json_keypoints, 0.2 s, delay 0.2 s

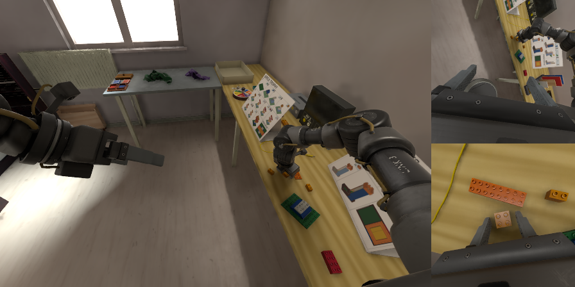R 588 -461 24, 16 -40 -90, -93 -37 0, 52. L 382 99 449, 30 -60 -74, -51 -76 41, 110. Base. Camera 132 -15 699, 73 -13 -67, -18 -98 0
{"right": {"points": [568.8, -412.8, 131.7, 621.4, -447.9, 23.5, 554.0, -474.5, 23.6]}, "left": {"points": [345.8, 170.9, 538.2, 348.7, 49.6, 475.8, 415.2, 148.0, 423.0]}, "base": [0.0, 0.0, 0.000]}

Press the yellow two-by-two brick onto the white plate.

{"right": {"points": [569.0, -413.1, 130.9, 604.4, -455.0, 22.7, 571.6, -467.9, 22.7]}, "left": {"points": [345.8, 171.0, 538.2, 348.7, 49.7, 475.7, 415.2, 148.1, 422.9]}}
